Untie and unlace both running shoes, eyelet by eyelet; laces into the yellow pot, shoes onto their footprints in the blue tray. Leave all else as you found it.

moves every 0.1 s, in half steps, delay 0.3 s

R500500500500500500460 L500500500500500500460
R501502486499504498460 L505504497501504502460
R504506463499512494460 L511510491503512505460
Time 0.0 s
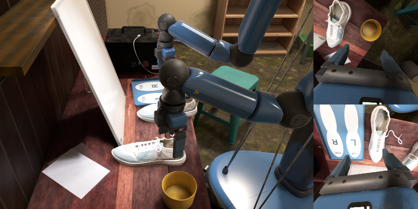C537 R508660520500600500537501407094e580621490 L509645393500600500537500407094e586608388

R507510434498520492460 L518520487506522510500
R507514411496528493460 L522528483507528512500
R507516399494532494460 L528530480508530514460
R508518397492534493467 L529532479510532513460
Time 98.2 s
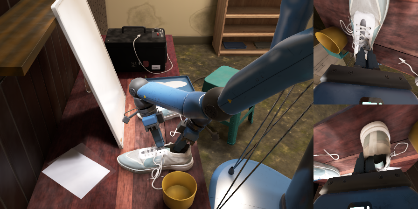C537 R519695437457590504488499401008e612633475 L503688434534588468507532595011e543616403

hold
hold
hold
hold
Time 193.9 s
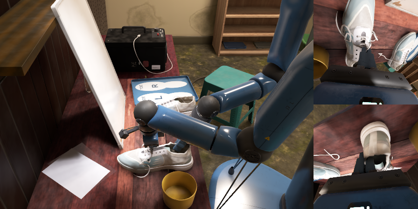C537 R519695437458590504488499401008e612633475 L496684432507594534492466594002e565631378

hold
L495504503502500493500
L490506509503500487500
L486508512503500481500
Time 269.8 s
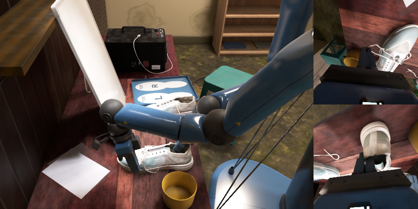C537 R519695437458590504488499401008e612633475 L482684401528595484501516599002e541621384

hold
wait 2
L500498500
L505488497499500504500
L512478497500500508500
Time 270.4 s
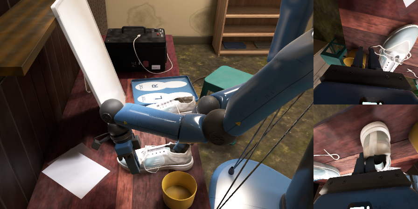C537 R519695437458590504488499401008e612633475 L482684401528595484501516599019e541621384

L521474509502502516500
L527476524502504522500
L533490549499504513500
L535504574496502501500
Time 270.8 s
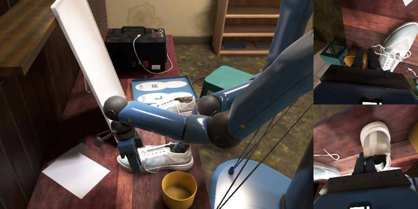C537 R519695437458591504488499401008e612633475 L485680401521597485500516599019e547624383

L536510584493502498500
L536510584493502496500
L533510580492500494500
L531510575490500494500
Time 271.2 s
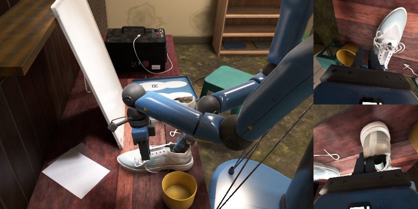C537 R519695437458591504488499401008e612633475 L494680418516597480502520598019e553626387

L525506558492502494500
L516504539494500493500
L507502521
hold
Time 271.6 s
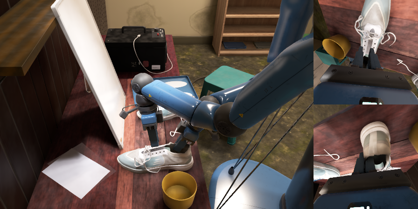C537 R519695437458591504488499401008e612633475 L500682432520594474504526596019e550622396

L500500498500500500500
L500500498
L500502500500500498491
L498516500497500495500
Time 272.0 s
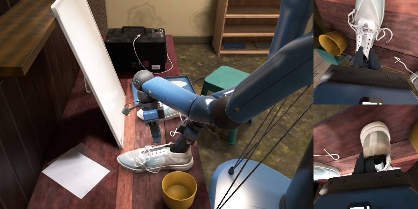C537 R519695437458590504488499401008e612633475 L501682434521594473503527596019e549621399

L496528499494500491500
L494532500492500492500
L490530501492498494500
L482520501497498495500
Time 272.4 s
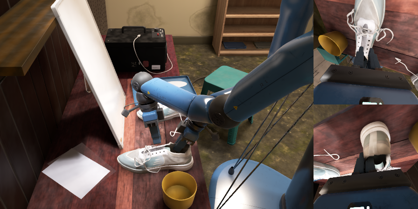C537 R519695437458590504488499401008e612633475 L500686434526592470505530595010e546619401

L475510498500500498500
L473506499
L475506500
L485506500
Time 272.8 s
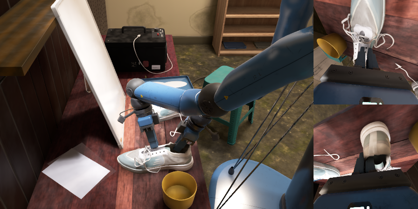C537 R519695437458590504488499401008e612633475 L496690434529590467505533594010e539612405

L496506499
hold
hold
L500502500500500500490
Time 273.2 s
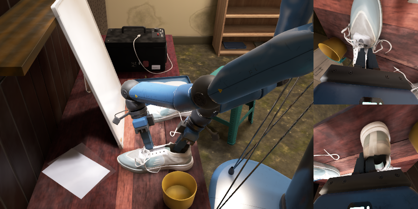C537 R519695437458590504488499401008e612633475 L493691434529590467505533594010e535609407

hold
hold
hold
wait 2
L500500500
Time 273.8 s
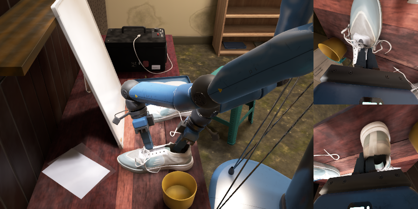C537 R519695437458591504488499401008e612633475 L493691434528590467505533594001e535609407

L501486498
L503472495
L502468493
L502472493
L503484497
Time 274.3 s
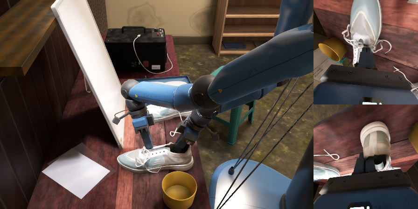C537 R519695437458591504488499401008e612633475 L493688433528590467505533594001e537611406

hold
hold
hold
L499480502507500502500
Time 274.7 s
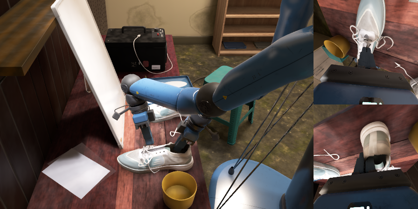C537 R519695437458591504488499401008e612633475 L494684432528590467505533594001e539613404

L497462505517498508500
L499462504522498515500
L499466504524500521500
L500458506526500522500
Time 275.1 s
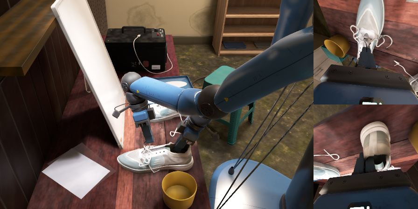C537 R519695437458591504488499401008e612633475 L493680433526593473504527596001e542616401

L500448506530498519500
L498440507532498519500
L496432509531496517500
L497426511533496514500
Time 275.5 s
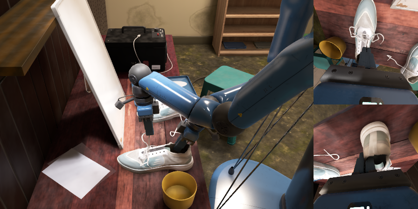C537 R519695437458591504488499401008e612633475 L493670434510599493500507600001e552624392

L497420511533496514500
L497416513534496514500
L496418517533498510500
L495446536522502498500
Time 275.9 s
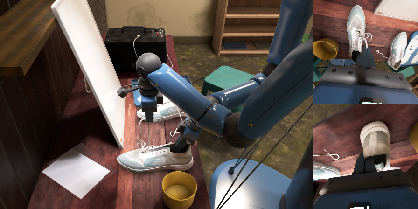C537 R519695437458591504488499401008e612633475 L493651437495598522498478598001e557627386

L492480560512504489500
L491518581508504490500
L489546587507502494500
L491558587508500500500
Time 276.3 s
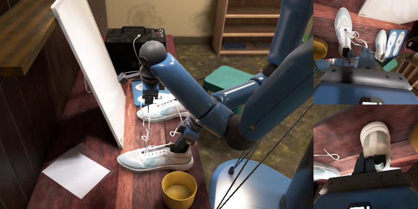C537 R519695437458591504488499401008e612633475 L492642445497593536499464593001e553626388

L492564584512500505500
L494574576512498505500
L493584564512498505500
L494594549512498505500
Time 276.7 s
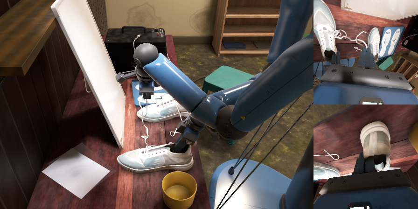C537 R519695437458591504488499401008e612633475 L490653464498591542499458591001e552624393

L497600536510498506500
L499602527510498506500
L498604523510500506500
L497602521510500506500
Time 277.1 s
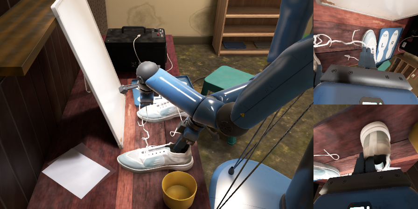C537 R519695437458591504488499401008e612633475 L489673476495587549499451587001e553623396

L497596521510498506500
L498578517507498504500
L499554511505500503500
L499528504
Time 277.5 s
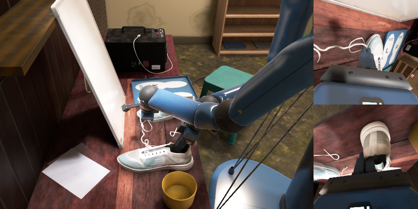C537 R519695437458591504488499401008e612633475 L488695481492583555500445583001e550621399

hold
hold
hold
hold
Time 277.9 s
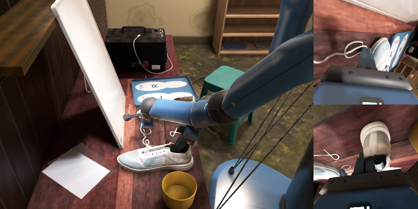C537 R519695437458591504488499401008e612633475 L488703483491582557501443582001e547618402

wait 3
L500500500500500500510
L500500500500500500509
hold
hold
L500498500
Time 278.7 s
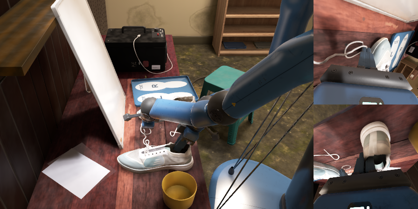C537 R519695437458591504488499401008e612633475 L488703483491582557501443582003e547619402

L504476501500500498500
L509452504497500497500
L512426505497500495500
L515412500496500493500
